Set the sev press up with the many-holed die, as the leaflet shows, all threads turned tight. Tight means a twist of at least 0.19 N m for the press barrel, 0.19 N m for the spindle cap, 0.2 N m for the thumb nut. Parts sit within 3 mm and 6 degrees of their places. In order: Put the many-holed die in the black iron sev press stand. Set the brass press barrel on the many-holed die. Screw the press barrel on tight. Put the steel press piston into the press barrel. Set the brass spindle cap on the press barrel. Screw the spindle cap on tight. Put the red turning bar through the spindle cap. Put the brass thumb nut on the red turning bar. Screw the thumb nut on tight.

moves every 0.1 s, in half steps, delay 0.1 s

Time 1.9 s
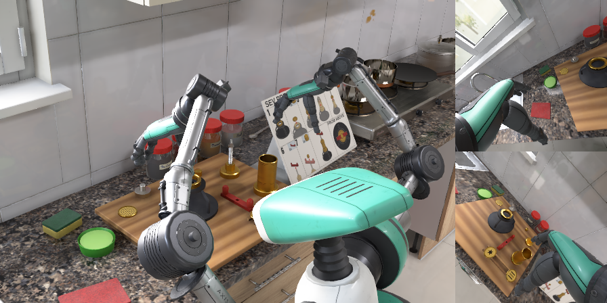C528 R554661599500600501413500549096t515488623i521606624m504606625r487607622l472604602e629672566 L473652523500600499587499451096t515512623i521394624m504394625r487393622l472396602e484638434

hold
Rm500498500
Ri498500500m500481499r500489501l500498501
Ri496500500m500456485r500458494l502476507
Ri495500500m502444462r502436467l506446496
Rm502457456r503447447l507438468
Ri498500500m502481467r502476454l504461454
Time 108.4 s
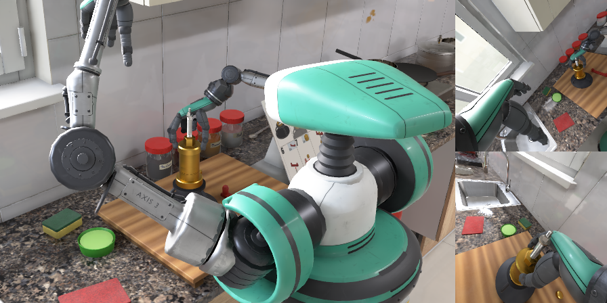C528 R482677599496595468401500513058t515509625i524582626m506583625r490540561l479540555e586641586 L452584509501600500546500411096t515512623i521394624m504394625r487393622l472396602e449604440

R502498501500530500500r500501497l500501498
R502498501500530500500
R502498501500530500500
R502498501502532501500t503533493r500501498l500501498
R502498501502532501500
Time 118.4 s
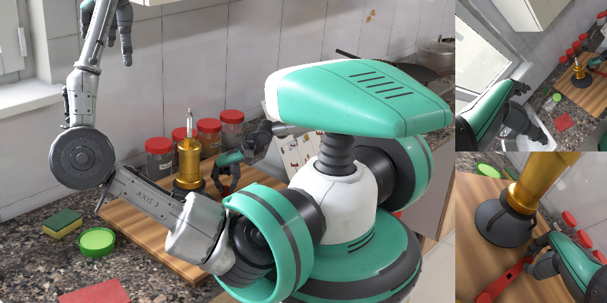C528 R508721615500600500405500530014t515532625i524559626m506562626r490540566l479539560e607646584 L452584509501600500546500411096t515512623i521394624m504394625r487393622l472396602e449604440

Rt501510497i499496498m500494498r500500498l500500498
Rt501512496r500500497l501500497
Rt501512496i499496498
Rt501512496m499494497r500500497l501500497
Rr500500497
Rl500500497
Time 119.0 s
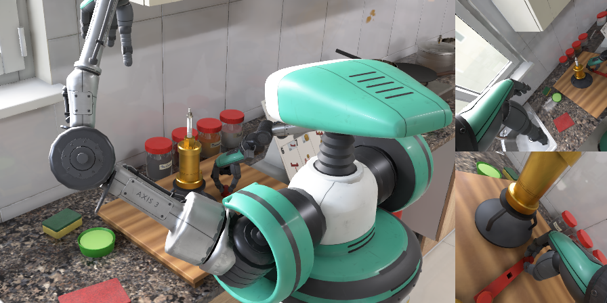C528 R508722615500600500405500530011t515533624i524557625m507562625r490540563l479539557e607646584 L452584509501600500546500411096t515512623i521394624m504394625r487393622l472396602e449604440

Rt501511497r500500497
R500490500
R499478502500502500500r500500497l500501498
R499460506500506500500
R497444510498510499500
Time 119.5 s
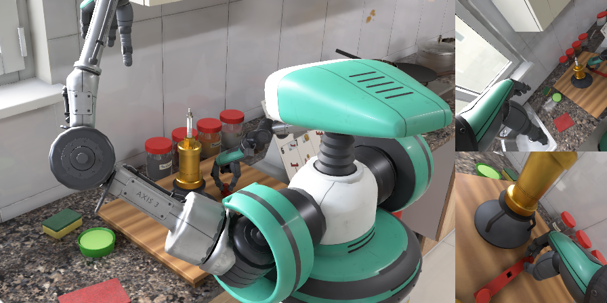C528 R508719616500600500405500531011t516533624i524557625m506561625r491540559l479539554e608646584 L452584509501600500546500411096t515512623i521394624m504394625r487393622l472396602e449604440

R495424513498520499500r499501499l500501499e502472501
R493408517498528499500t500514496i499495499m500493498l500501499e502466501
R493392512498538499500t500515495i498494498e500466500
R495382504498546499500t500517494i498493498m500492497r500501499l500501499e498466499
R493370496498550499500e490460501
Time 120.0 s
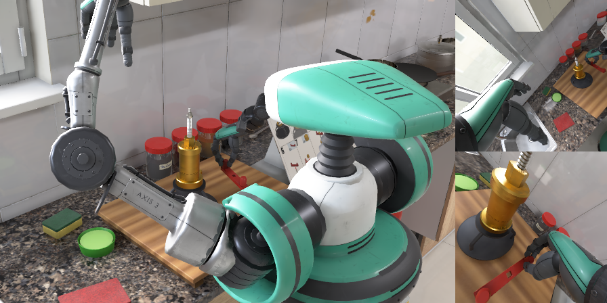C528 R507699619500600499414501551011t516534624i524557625m506561625r490541557l478541552e609639584 L452584509501600500546500411096t515512623i521394624m504394625r487393622l472396602e449604441

R492374485496550498500m500491497r500501499e477458501
R487376473496552498500r500502499
R483374468496554500500
R474378463497556501500
R467382464498558499500e422436492
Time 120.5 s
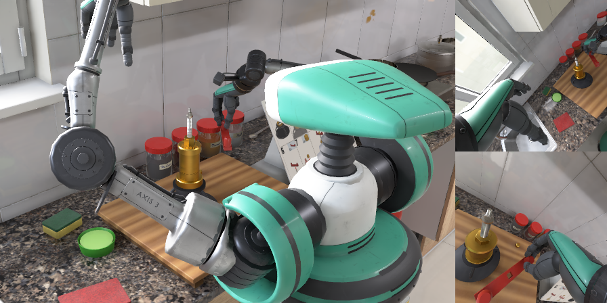C528 R505665614498600496447502585010t515534624i523557625m506561625r490543556l478542551e603628584 L452584509501600500546500411096t515512623i521394624m504394625r487393622l472396602e449604440

R459394471496558498500e407432484
R452410479497556501500
R451440490497548501500
R457464500498538499500
R471494503500526500500
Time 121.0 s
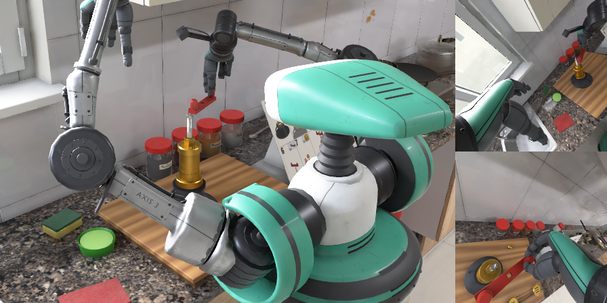C528 R494640608495600496496504600010t515534624i523557625m506561625r490543556l478542551e580613580 L452584509501600500546500411096t515512623i521394624m504394625r487393622l472396602e449604440

R483510502500514500500
R495512502500506500500
hold
hold
hold
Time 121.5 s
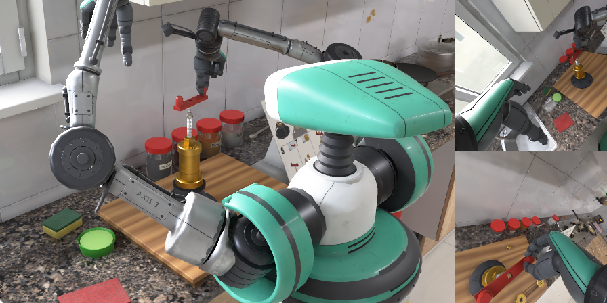C528 R489640609495600496509505599010t515534624i523557625m506561625r490543556l478542551e572613578 L452584509501600500546500411096t515512623i521394624m504394625r487393622l472396602e449604440

hold
R496502498503500499500
R493504496
R493508496501498498500
R496508498
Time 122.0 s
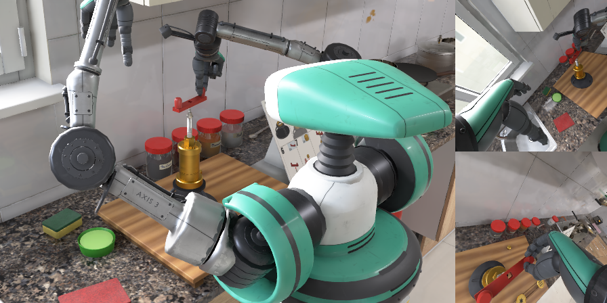C528 R488641609495600497509503600010t515534624i523557625m506561625r490543556l478542551e571613578 L452584509501600500546500411096t515512623i521394624m504394625r487393622l472396602e449604440

R500508500
R502510501
R502510501
R500510500
R500510500
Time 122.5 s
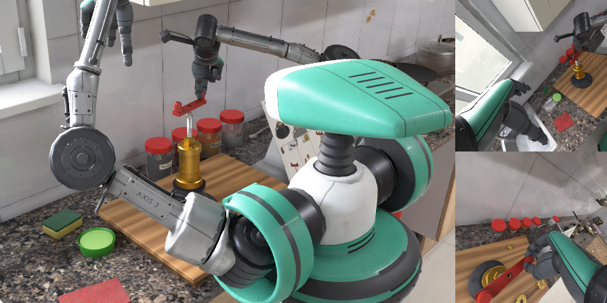C528 R488644609496600497508503600010t515534624i523557625m506561625r490543556l478542551e571614578 L452584509501600500546500411096t515512623i521394624m504394625r487393622l472396602e449604440

R500510500
R501508498
R501508498
R500508500
R499508502500496500500
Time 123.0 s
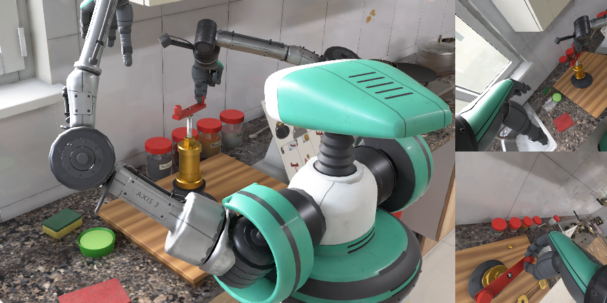C528 R488646609496600497508503600010t515534624i523557625m506562625r490543556l478542551e572615579 L452584509501600500546500411096t515512623i521394624m504394625r487393622l472396602e449604440

R497508501t501515495i499494498m499490496
R498508499
hold
R499496497m500489494
hold
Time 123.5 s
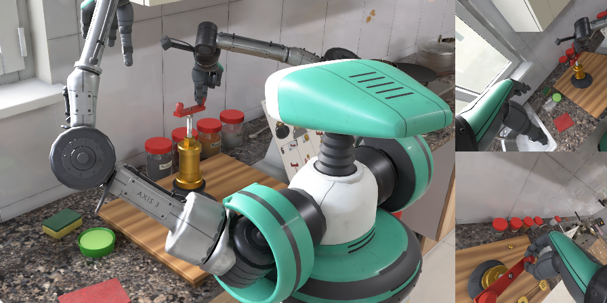C528 R488648609496600497507503600010t514535624i523557625m505562626r490543556l478542551e572616579 L452584509501600500546500411096t515512623i521394624m504394625r487393622l472396602e449604440

R498498499
hold
hold
hold
R499498497504500500500
R498494495513500498500
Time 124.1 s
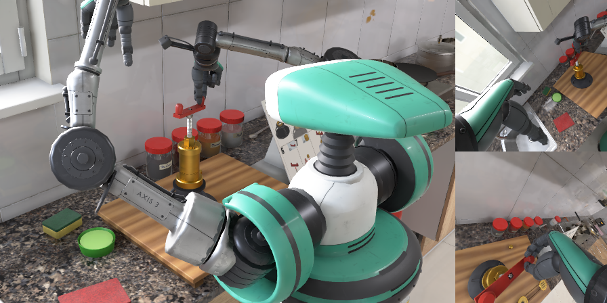C528 R488647609496600497506503600010t514535624i523557625m506562625r490543556l478542551e572616579 L452584509501600500546500411096t515512623i521394624m504394625r487393622l472396602e449604440

R498492495518502496500
R497496496513502498500
R498502499
R499508502500498500500
R501508503500494500500
